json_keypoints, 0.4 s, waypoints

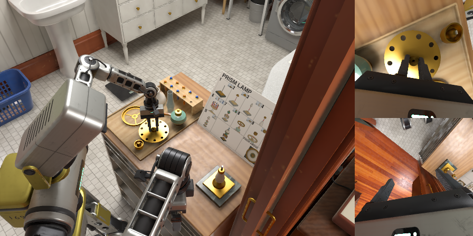R 389 -109 398, 0 0 -100, 0 100 0, 110. L 307 461 36, 2 -30 -95, -100 -6 0, 23. Base. Camera 378 -453 1151, 3 66 -75, 100 -5 0
{"right": {"points": [388.8, -108.9, 518.5, 388.7, -173.9, 398.5, 388.9, -43.9, 398.4]}, "left": {"points": [304.6, 497.6, 150.2, 285.0, 459.8, 35.9, 328.3, 462.3, 35.9]}, "base": [0.0, 0.0, 0.000]}

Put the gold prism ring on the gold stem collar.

{"right": {"points": [388.6, -109.6, 518.5, 388.5, -174.6, 398.5, 388.6, -44.6, 398.5]}, "left": {"points": [351.1, 447.0, 215.3, 338.2, 408.9, 101.3, 367.9, 410.6, 101.2]}}
